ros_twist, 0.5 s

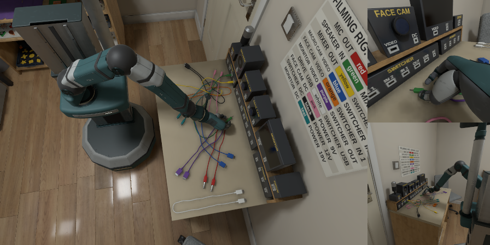R 266 671 29, -32 69 -65, 91 42 0, 9, tips 15 30 124, 15 64 125, 6 44 74. Base. Camera 630 354 996, -37 10 -92, 17 98 4

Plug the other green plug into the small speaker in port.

twist: {linear: {x: -0.010, y: 0.022, z: -0.030}, angular: {x: 0.00, y: 0.00, z: 0.02}}
gripper: {position: 0.009}
thumb: {thumb_x: 0.000, thumb_y: 0.000, thumb_z: 0.000}
index: {index_x: 0.000, index_y: 0.000, index_z: 0.000}
middle: {middle_x: 0.000, middle_y: 0.000, middle_z: 0.000}
cmd_vel: {linear: {x: 0.000, y: 0.000}, angular: {z: 0.000}}
